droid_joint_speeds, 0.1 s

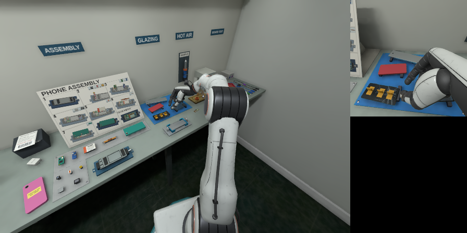R joints 23 29 83 35 70 -63, 724 -53 64, -8 57 -82, 99 13 -1, 7, tips 21 46 176, 23 86 178, 9 62 106, -14 57 94, -30 56 85. Torso joints 329. Camera 23 131 581, 73 -22 -65, -29 -96 0

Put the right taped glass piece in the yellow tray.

[-0.04, -0.11, 0.18, 0.09, -0.17, 0.07, 0.95, 0.000, 0.000, 0.000, 0.000, 0.000, 0.000, 0.000, 0.000, 0.000, 0.000, 0.000, 0.000, 0.000, 0.000, 0.000, 0.000]
